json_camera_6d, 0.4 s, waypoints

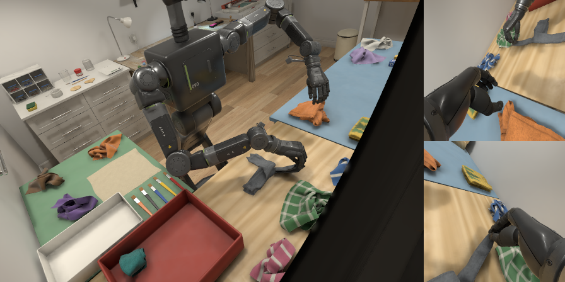R 347 81 988, 44 69 57, 90 -32 -31, 0, tips 16 44 124, 21 52 126, 4 50 126, -13 47 122, -27 48 110. L 466 -194 1124, 17 80 58, -4 -58 81, 40, tips 15 -19 124, 21 -74 126, 4 -74 125, -13 -75 122, -27 -76 109. Base. Camera 1619, -17 -75 -64
{"right": {"position": [0.347, 0.081, 0.988], "rotation": [0.036, -0.648, 0.761, 0.896, -0.317, -0.312], "gripper": 0.000, "thumb": [0.016, 0.044, 0.124], "index": [0.021, 0.052, 0.126], "middle": [0.004, 0.050, 0.126], "ring": [-0.013, 0.047, 0.122], "little": [-0.027, 0.048, 0.110]}, "left": {"position": [0.466, -0.194, 1.124], "rotation": [-0.984, 0.168, 0.066, -0.045, -0.583, 0.812], "gripper": 0.040, "thumb": [0.015, -0.019, 0.124], "index": [0.021, -0.074, 0.126], "middle": [0.004, -0.074, 0.125], "ring": [-0.013, -0.075, 0.122], "little": [-0.027, -0.076, 0.109]}, "base": [0.000, 0.000, 0.000]}

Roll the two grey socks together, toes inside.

{"right": {"position": [0.362, 0.102, 1.010], "rotation": [-0.040, -0.633, 0.773, 0.884, -0.383, -0.268], "gripper": 0.000, "thumb": [0.017, 0.058, 0.118], "index": [0.020, 0.041, 0.121], "middle": [0.005, 0.045, 0.123], "ring": [-0.013, 0.047, 0.122], "little": [-0.027, 0.048, 0.110]}, "left": {"position": [0.466, -0.194, 1.123], "rotation": [-0.984, 0.168, 0.066, -0.045, -0.583, 0.812], "gripper": 0.040, "thumb": [0.015, -0.019, 0.124], "index": [0.021, -0.074, 0.126], "middle": [0.004, -0.074, 0.125], "ring": [-0.013, -0.075, 0.122], "little": [-0.027, -0.076, 0.109]}, "base": [0.000, 0.000, 0.000]}
